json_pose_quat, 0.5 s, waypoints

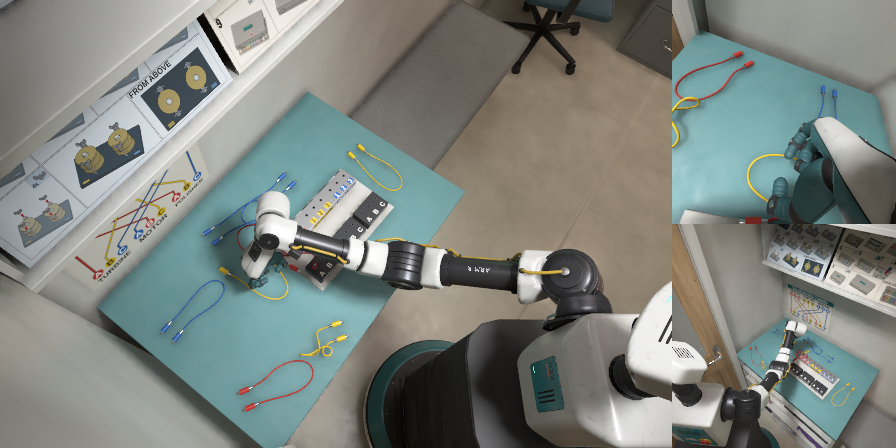R 596 -290 99, -30 2 -95, 75 63 -22, 14, tips 17 27 106, 17 67 108, 6 43 74, -10 40 66, -22 39 59. Base. Camera 497 86 1272, -5 -41 -91, -100 0 5
{"arm": {"position": [0.596, -0.290, 0.099], "rotation": [0.144, -0.428, -0.890, 0.056], "gripper": 0.014, "thumb": [0.017, 0.027, 0.106], "index": [0.017, 0.067, 0.108], "middle": [0.006, 0.043, 0.074], "ring": [-0.010, 0.040, 0.066], "little": [-0.022, 0.039, 0.059]}, "base": [0.000, 0.000, 0.000]}

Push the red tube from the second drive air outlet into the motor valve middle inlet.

{"arm": {"position": [0.568, -0.339, 0.056], "rotation": [0.168, -0.409, -0.896, 0.046], "thumb": [0.017, 0.026, 0.106], "index": [0.017, 0.068, 0.108], "middle": [0.006, 0.044, 0.074], "ring": [-0.010, 0.040, 0.065], "little": [-0.021, 0.039, 0.059]}}
